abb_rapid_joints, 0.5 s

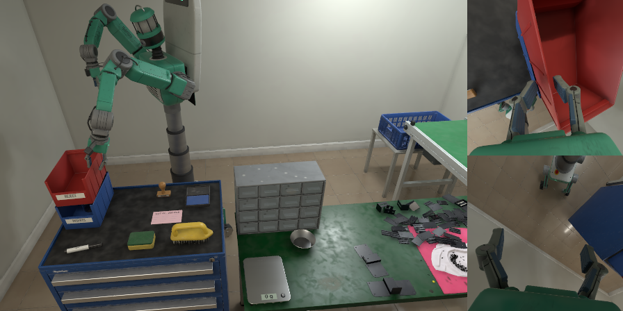R joints 153 16 47 114 -35 -62 58, 385 -111 524, 0 0 -100, 0 100 0, 116. L joints 124 2 -55 83 -109 67 -10, 562 568 437, 33 -16 -93, 84 -41 36, 31. Torso joints 472. Base. Camera 620 1800 1145, -43 -73 -53, -85 52 -4
T_ROB_R: MoveAbsJ [152.6,15.8,46.6,113.9,-34.8,-61.6,58.4], vmax, fine, tool0;
T_ROB_R: g_MoveTo 116.0;
T_ROB_L: MoveAbsJ [124.3,1.9,-55.3,83.4,-109.3,67.1,-9.7], vmax, fine, tool0;
T_ROB_L: g_MoveTo 31.0;
Set_torso [471.9];
Set_base [0.0,0.0,0.0];

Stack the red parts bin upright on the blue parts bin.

T_ROB_L: MoveAbsJ [125.0,1.8,-55.6,83.6,-109.4,67.5,-9.8], vmax, fine, tool0;
T_ROB_L: g_MoveTo 55.6;
